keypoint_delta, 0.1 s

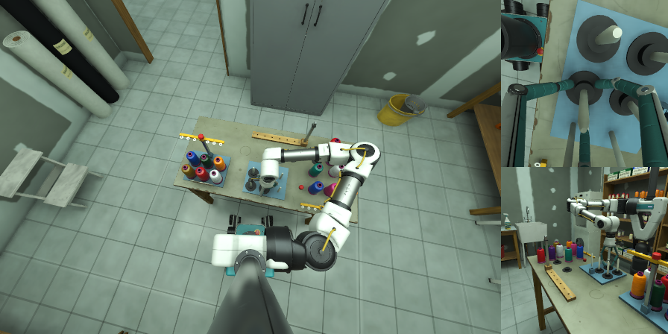R 79 1001 254, 0 100 0, 45 1 89, 39, tips 0 -26 199, 22 13 199, -22 13 199. Base. Camera 1032, 0 93 36, 100 0 0

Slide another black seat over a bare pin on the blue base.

R500493500498500496502500504t500499500i501500500m499501500 B500500500
